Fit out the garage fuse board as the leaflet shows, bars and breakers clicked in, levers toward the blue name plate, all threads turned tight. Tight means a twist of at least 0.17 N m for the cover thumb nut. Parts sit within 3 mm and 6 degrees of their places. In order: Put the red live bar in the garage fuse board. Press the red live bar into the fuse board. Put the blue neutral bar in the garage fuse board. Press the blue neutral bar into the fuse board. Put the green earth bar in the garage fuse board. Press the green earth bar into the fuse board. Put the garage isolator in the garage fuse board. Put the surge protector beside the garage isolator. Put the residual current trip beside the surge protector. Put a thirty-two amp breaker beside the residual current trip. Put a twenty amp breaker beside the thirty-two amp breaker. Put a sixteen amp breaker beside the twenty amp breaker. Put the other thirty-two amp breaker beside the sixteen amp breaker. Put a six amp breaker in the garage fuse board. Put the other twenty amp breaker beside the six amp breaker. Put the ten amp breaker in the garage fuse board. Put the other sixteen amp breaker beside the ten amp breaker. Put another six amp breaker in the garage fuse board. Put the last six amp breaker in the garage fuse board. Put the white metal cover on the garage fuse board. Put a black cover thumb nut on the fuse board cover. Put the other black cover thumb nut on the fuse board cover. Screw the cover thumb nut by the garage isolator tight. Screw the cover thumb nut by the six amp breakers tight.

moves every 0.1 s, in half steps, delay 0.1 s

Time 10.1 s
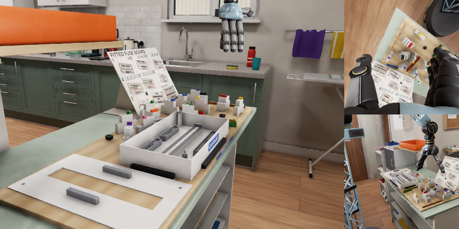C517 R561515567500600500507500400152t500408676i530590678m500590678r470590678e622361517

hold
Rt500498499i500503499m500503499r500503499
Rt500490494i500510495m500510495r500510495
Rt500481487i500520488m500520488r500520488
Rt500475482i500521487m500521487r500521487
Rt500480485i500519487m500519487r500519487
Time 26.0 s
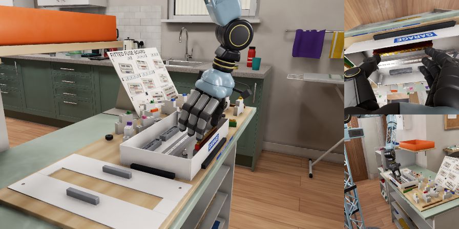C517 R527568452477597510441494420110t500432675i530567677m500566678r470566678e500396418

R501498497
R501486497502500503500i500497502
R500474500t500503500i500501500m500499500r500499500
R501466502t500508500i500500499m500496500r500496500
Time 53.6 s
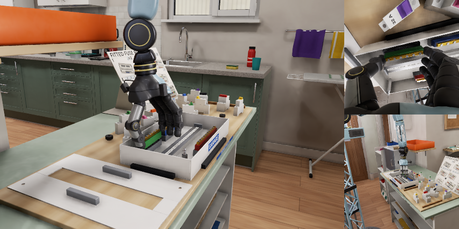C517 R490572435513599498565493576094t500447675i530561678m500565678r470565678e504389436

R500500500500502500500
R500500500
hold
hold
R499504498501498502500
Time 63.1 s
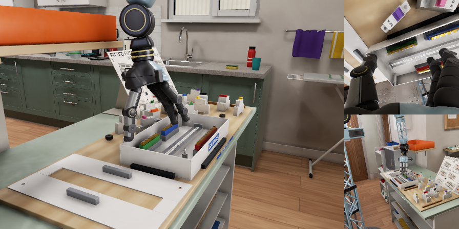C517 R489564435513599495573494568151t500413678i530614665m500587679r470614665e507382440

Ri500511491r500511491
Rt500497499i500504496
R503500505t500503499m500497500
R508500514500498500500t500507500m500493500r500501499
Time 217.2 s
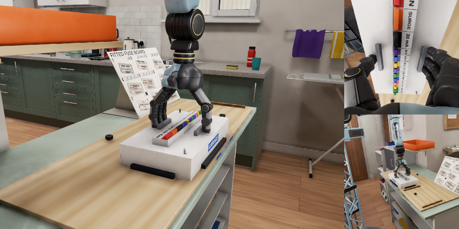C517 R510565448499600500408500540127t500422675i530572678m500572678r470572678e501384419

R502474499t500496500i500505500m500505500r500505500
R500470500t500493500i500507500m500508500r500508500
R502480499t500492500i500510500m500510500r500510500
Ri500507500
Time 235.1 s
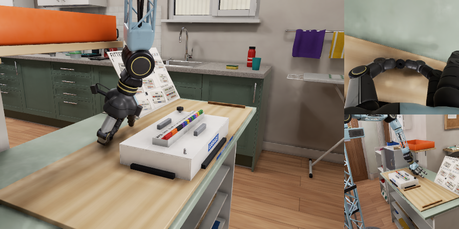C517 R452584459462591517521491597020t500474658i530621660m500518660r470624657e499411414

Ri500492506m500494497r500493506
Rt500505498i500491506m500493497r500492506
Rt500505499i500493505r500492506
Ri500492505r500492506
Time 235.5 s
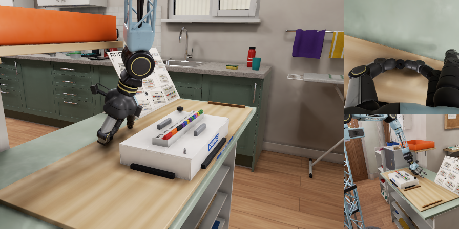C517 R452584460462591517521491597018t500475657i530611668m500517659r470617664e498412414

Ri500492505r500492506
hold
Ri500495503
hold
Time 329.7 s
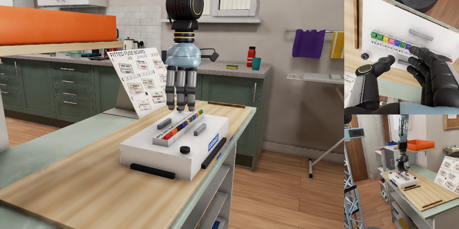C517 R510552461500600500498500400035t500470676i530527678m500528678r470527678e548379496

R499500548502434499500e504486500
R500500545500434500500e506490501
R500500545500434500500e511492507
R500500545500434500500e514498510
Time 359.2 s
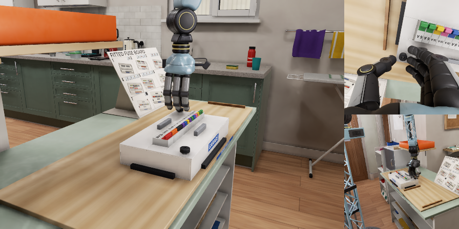C517 R509562493500600500490500401027t500474676i530524678m500524678r470524678e549384499

R501500497500406500500
R502500499500408500500e533516527
R501500497500410500500
R502500499498412501500
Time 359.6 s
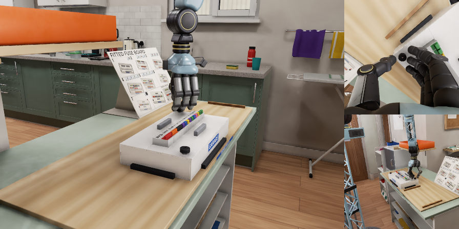C517 R509562492500600500552500415027t500474676i530524678m500524678r470524678e556387504

R502500499498422501500
R501500497500436500500e517510513
R502500499500462500500
hold
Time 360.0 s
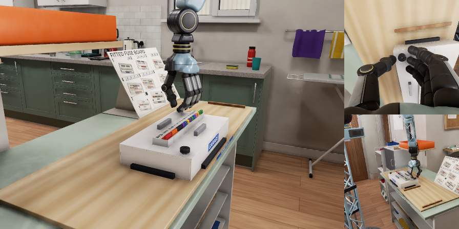C517 R509562492500600500587500451027t500474676i530524678m500524678r470524678e559389507

R498500501
hold
hold
hold
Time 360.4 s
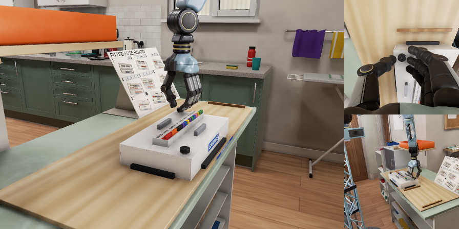C517 R509562492500600499588500453027t500474676i530524678m500524678r470524678e559389507

R498506501t500502500i500498500m500498500r500498500
R497512502t500505500i500495500m500495500r500495500
R496516500i500495500m500495500
R498512501500504500500t500505500i500495500m500499500r500495500
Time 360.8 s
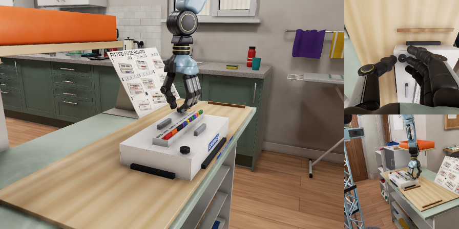C517 R509564492500600499588500453022t500477676i530520678m500523678r470520678e559391507

R498508501500522500500t500505500i500495500m500500499r500495500
R498506501500546500500t500505498i500497499m500496499r500498499
R500502500500572500500t500514494i500493497m500489497r500494497e457480468
R503500501500586500500t500523489i500489495m500482495r500489495
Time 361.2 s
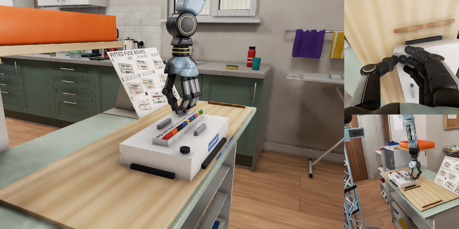C517 R509565492500600499571499430019t500481675i530515677m500523678r470515677e555390504

R501500502502594499500t500524488i500489495m500482494r500489496
R504500500500598500500t500524489i500492497m500479493r500491497
R505500497500600500500t500522490r500496499
R504500495500604500500t500520491
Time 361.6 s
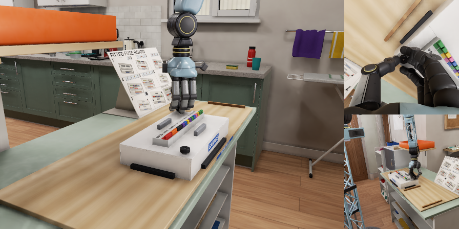C517 R509565493499600499512499401017t500485674i530504673m500525679r470504673e546386497

R503500493499606498500t500516493i500501501m500479493r500501501
R503500493499612498500t500514494i500502502m500481494r500503502
R500500493499616498500t500513495i500503502
R500500493500618500500t500511495i500503501m500485495r500503501
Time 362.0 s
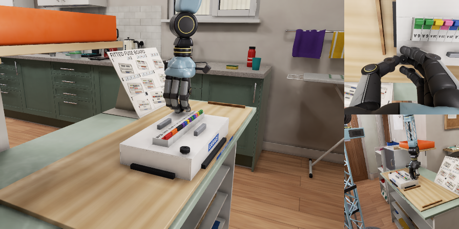C517 R510565493500600499439499421017t500484674i530505674m500524679r470506674e539383490

R499500491500620500500t500510496i500503501m500486496r500503501
R497500492500620500500t500509496i500503501r500503501
R499500494499620498500t500509497m500486496
R497500495499618498500i500502501
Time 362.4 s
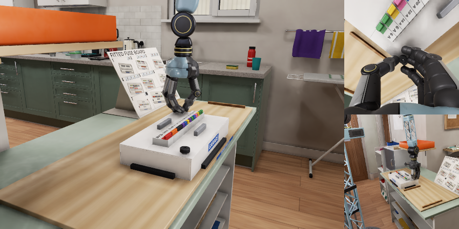C517 R510565492500600499400500492018t500483675i530508675m500523679r470509675e533382483

R496502493500618500500t500511496i500501500m500486495
R497502495500620500500
R497500495500620500500
R495500496499620498500
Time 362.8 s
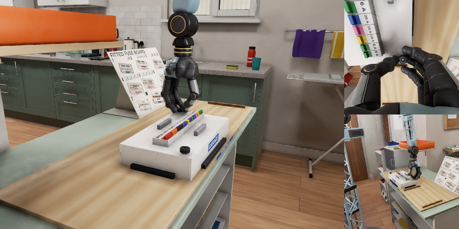C517 R510565492500600500427500568018t500482675i530509675m500523679r470509675e529382479

R495502496500618500500
R495502496500618500500
R494500499500618500500
R494500499500620500500t500510496
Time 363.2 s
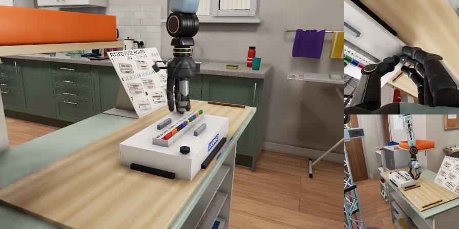C517 R509565491500600500501500600018t500483675i530509675m500524679r470509675e526382475

R494500499500620500500
R496500500500620500500
R496502500499620498500
R498502501499620498500
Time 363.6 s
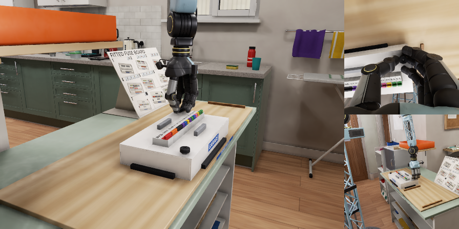C517 R509565492500600499575500566018t500483675i530509675m500524679r470509675e522382470

R500500500500616500500m500484495e479506471
R498500501500598500500e483506477
R499500506500574500500
R499502506500542500500
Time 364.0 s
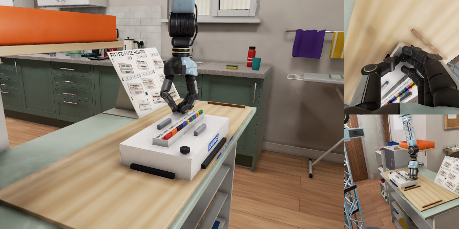C517 R508565492500600499600500504017t500484675i530509675m500524679r470509675e518383465

R499502503502518499500
hold
hold
R501502502499524498500
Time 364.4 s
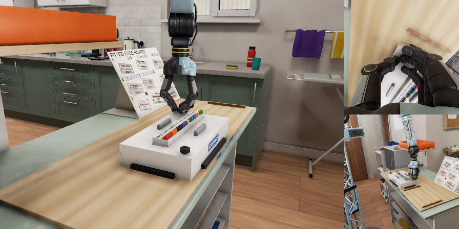C517 R508565492500600500600500496017t500484675i530509675m500524679r470509675e517383463

R501502502501550497500
R501502502501572497500
R502502499501580497500
R504502502501584497500
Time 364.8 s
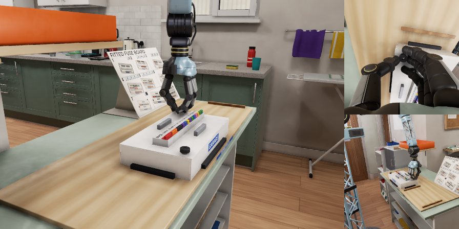C517 R508565492501600499589499454016t500484675i530509675m500523679r470509675e512386455

R506502506502578499500
R508502505502552499500
Rt500508497
hold
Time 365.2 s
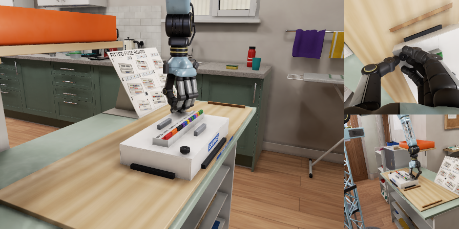C517 R507565492501600500566499425014t500484675i530509675m500522678r470509675e509387450

Rt500507498
Ri500500501
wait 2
R506504501t500503499m500493498
R503504501500500500500t500500499i500500499m500499500
R503502501t500499500i500501499m500501500
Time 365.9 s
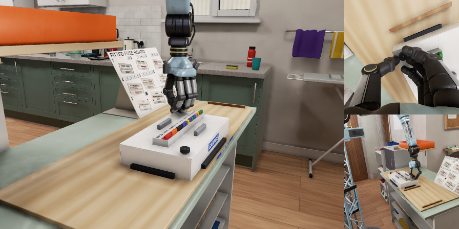C517 R507565492501600500566499425016t500483675i530509676m500522679r470509675e509387449

R503498501t500499500r500501500
R503490501500498500500t500499500i500502500m500501500r500502500
R502480499t500498500r500503500
R502470499t500495500i500506500m500504499r500506500
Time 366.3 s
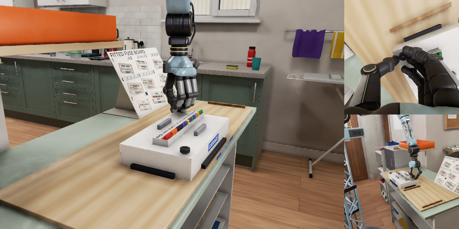C517 R508563492501600500566500425019t500482675i530511675m500524679r470511675e510386450

R500464500t500491501i500513502m500507500r500512502
R500466500t500488500i500516502m500509499r500516502
R500466500t500487501i500516502m500510500r500516502
R502450503t500487500i500515501m500511499r500515501
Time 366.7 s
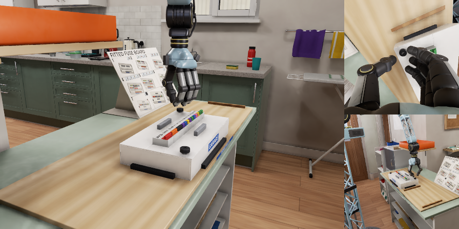C517 R507556492500600500566500425039t500471675i530527677m500533678r470527677e510379448

R507428507t500487501i500514501m500511500r500514501
R514408519t500487500i500513500m500511500r500513500
R526404534t500487500i500512500m500511500r500512500
R533414545t500487500i500512500m500512500r500512500
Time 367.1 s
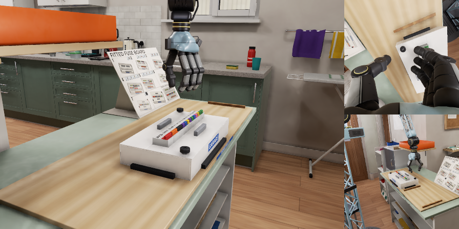C517 R510539496500600500566500425067t500456676i530543678m500547678r470543678e513366445

R535430549t500487500i500512500m500512500r500512500
R532448544t500488500i500512500m500512500r500512500
R527462535t500488500i500511500m500511500r500511500
R518474524t500488500i500511500m500511500r500511500
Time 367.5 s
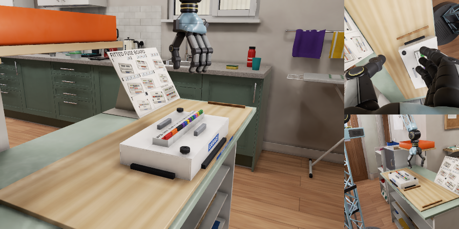C517 R516528504500600500566500425096t500442676i530557678m500561678r470557678e518358447

R510484515t500488500i500511500m500511500r500511500
R504494507t500487500i500511500m500511500r500511500
Rt500486500i500511500m500511500r500511500
Rt500488500i500511500m500511500r500511500
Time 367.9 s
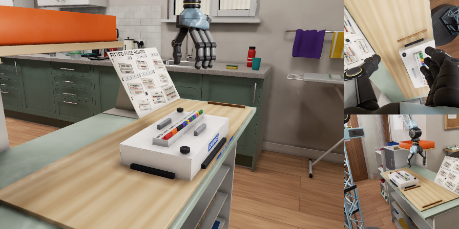C517 R518526506500600500566500425125t500427676i530571678m500575679r470571678e519357447

Rt500488500i500511500m500511500r500511500
Ri500511500m500509500r500511500
Rt500490500i500509501m500508500r500511500
Rt500490500i500508500r500508500
